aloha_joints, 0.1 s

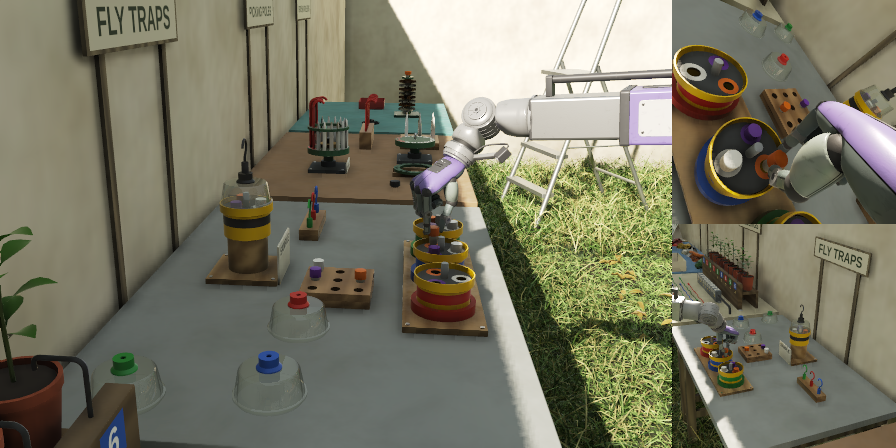R joints 28 84 136 34 -66 -67, 684 -216 107, 1 0 -100, 87 50 1, 0, tips 15 32 121, 16 63 122, 7 32 70, -8 28 65, -16 31 56. Torso joints 672. Base. Camera 822 1071 521, 4 -95 -30, -100 -4 0
[0.483, 1.465, 0.136, 0.597, -1.145, -1.168, 0.00, 0.015, 0.032, 0.121, 0.016, 0.063, 0.122, 0.007, 0.032, 0.070, -0.008, 0.028, 0.065, -0.016, 0.031, 0.056, 0.672, 0.000, 0.000, 0.000]

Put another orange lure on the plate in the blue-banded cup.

[0.484, 1.439, 0.137, 0.606, -1.124, -1.185, 0.00, 0.017, 0.044, 0.117, 0.018, 0.050, 0.119, 0.007, 0.032, 0.070, -0.008, 0.028, 0.064, -0.016, 0.031, 0.057, 0.672, 0.000, 0.000, 0.000]
